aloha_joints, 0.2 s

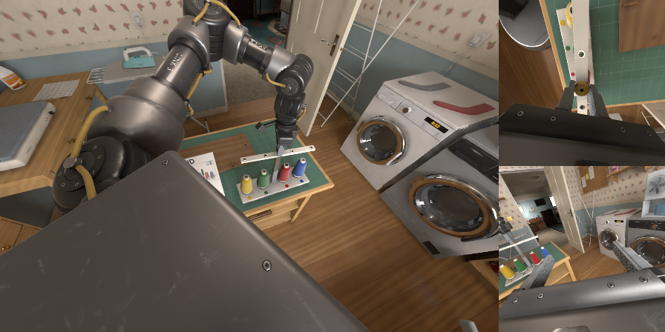R joints -36 26 40 136 -41 6 -133, 371 -360 1104, 88 47 -7, 47 -88 0, 110. L joints 105 34 -117 109 -69 6 115, 500 257 1056, 1 0 -100, 75 66 0, 25. Torso joints 861. Base. Head 43 54. Camera 104 49 1547, 43 40 -81, 68 -73 0
[1.841, 0.599, -2.039, 1.909, -1.200, 0.103, 2.001, 0.23, -0.622, 0.457, 0.699, 2.372, -0.719, 0.113, -2.313, 1.00, 0.861, 0.000, 0.000, 0.000, 0.748, 0.945]

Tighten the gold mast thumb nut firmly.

[1.864, 0.583, -2.083, 1.905, -1.168, 0.118, 1.474, 0.11, -0.621, 0.456, 0.698, 2.370, -0.719, 0.114, -2.315, 1.00, 0.862, 0.000, 0.000, 0.000, 0.746, 0.945]
